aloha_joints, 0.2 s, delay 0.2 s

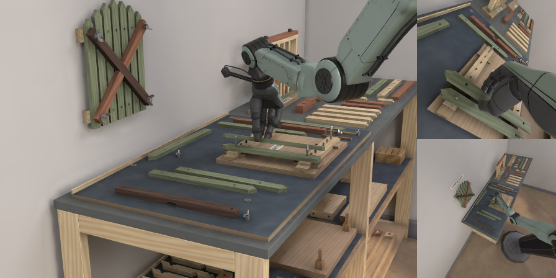R joints 63 33 66 -19 -88 55, 334 -591 85, 11 24 -96, -48 -84 -26, 24, tips 20 33 149, 31 76 150, 9 76 150, -13 51 67. Torso joints 766. Base. Camera 519 1037 580, -2 -96 -29, -100 3 -2
[1.101, 0.580, 1.151, -0.326, -1.531, 0.964, 0.20, 0.020, 0.033, 0.149, 0.031, 0.076, 0.150, 0.009, 0.076, 0.150, -0.013, 0.051, 0.067, 0.766, 0.000, 0.000, 0.000]

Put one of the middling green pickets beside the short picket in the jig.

[1.099, 0.576, 1.146, -0.329, -1.519, 0.967, 0.08, 0.022, 0.052, 0.144, 0.029, 0.067, 0.148, 0.008, 0.066, 0.146, -0.013, 0.051, 0.067, 0.766, 0.000, 0.000, 0.000]
